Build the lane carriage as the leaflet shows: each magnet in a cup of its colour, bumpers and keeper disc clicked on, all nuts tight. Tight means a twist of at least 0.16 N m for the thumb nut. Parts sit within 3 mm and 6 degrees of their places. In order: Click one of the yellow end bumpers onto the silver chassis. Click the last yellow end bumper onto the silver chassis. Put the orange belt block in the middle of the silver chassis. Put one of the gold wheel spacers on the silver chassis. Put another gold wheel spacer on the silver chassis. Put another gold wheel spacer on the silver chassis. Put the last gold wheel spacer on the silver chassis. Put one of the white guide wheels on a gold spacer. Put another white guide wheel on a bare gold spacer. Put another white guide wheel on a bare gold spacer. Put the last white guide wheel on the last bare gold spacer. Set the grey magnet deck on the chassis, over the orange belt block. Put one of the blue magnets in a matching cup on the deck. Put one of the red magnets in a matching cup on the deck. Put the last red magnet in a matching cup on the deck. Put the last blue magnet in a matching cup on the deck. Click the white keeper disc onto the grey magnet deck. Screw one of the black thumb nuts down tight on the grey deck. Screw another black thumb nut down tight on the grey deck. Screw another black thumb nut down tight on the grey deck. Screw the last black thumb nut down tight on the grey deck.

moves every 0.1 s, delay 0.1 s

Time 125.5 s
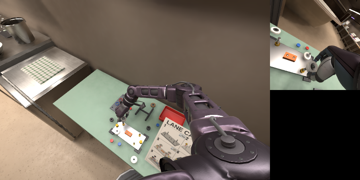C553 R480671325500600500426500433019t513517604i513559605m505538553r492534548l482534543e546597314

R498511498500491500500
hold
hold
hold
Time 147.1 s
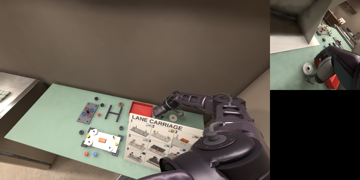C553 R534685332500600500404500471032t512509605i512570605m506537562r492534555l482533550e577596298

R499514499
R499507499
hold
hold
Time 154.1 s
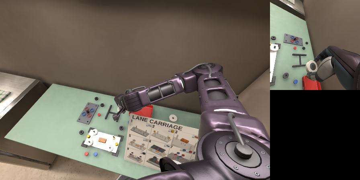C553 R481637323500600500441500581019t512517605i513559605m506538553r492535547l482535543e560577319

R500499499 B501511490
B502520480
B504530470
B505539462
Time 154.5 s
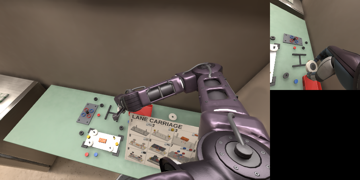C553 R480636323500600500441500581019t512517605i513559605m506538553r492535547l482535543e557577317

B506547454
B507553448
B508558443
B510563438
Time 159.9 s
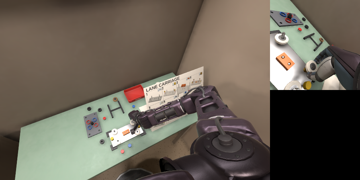C553 R496680325500600500441500581019t512517605i513559605m506538553r492535547l482535543e563595309

R499506499
R499506499
R499506499
R499505499
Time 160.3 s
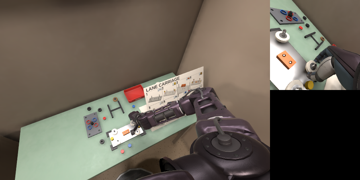C553 R495683325500600500441500581019t512517605i513559605m506538553r492535547l482535543e562597308

R500505500
R500504500
hold
hold
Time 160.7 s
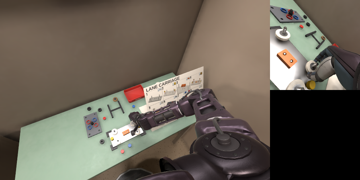C553 R496685325500600500441500581019t512517605i513559605m506538553r492535547l482535543e562598308

R499500499
hold
R499500499500499500500t501512498i502490498r500501500
Rt500504499i500497499
R500500500500499499500t500499500i500501500r500499500
Rt500497500i500503500r500499500
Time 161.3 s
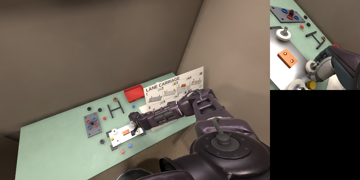C553 R496685325500600500440500580020t512516604i512560605m506538553r492536547l482535543e562597308

R499499499500499500500t500495500i500504500
R499497499t500494500i500507500m500499504r500500503l500500501
R499493499t500497500i500504500m500500505r500499503l500498505
R499484499501501500500m500500505r500499506
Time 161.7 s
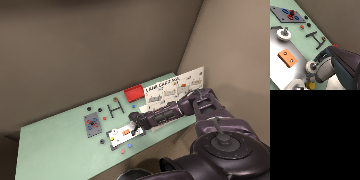C553 R495684325500600500440500580028t512511605i513566605m506537556r492535550l482534545e562597308

R498473500501502500500t500501500m500500505l500500502
R490463500500502500500l501500501e504482510
R479459499500502500500m500499503r500500502l501500502e495482514
R463469499500503500500
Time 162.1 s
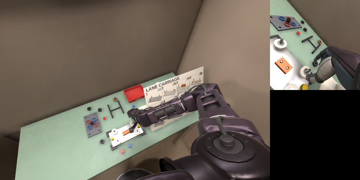C553 R493672326500600500442499581028t512512604i513567605m506537561r492534554l482533548e564592310

R450484500500504500500
R442494500499504499500
R441498501500504499500e446512507
R441499500500503500500e444510503
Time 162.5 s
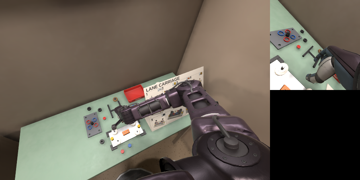C553 R471666326500600500446500584027t512512605i513567605m506536562r492534555l482533550e545595315

R442499500500503500500e445509499
R442499500501504500500e445508495
R443501500501504500500e444507491
R443506500501504501500e443507484
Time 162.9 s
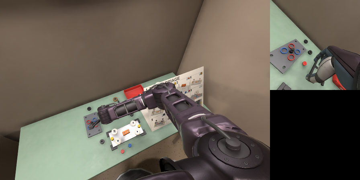C553 R450666326501600500450500587027t512512605i513567605m506536562r492534555l482533550e528597315

R446514499500504501500e444508478
R459526499500503500500
R473535499501503500500
R488535499
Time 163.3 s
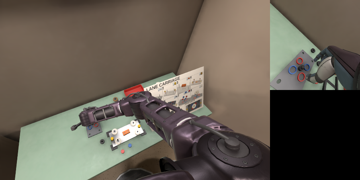C553 R431675326501600499455501589027t512512605i513567605m506536562r492534555l482533550e503602303

R496529499
R500522500
R501516499
R501509499e498506490
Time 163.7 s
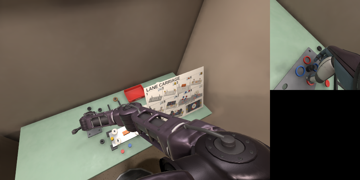C553 R429685326500600500456500590027t512512605i513567605m506536562r492534555l482533550e497606296

hold
hold
hold
hold
hold
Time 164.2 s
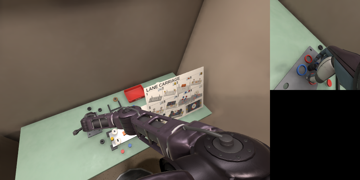C553 R429686326500600500456500590027t512512605i513567605m506536562r492534555l482533550e497607294

hold
R501500499
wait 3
R499499500t500505500i500495500
R499499500500499500500
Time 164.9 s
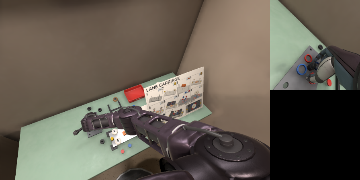C553 R430686326500600500456500590027t512512605i513567605m506536562r492534555l482533550e498607294

Rt500505500i500495500
Rt500504500i500495500
Rt500504500i500495500
Rt500504500i500495500
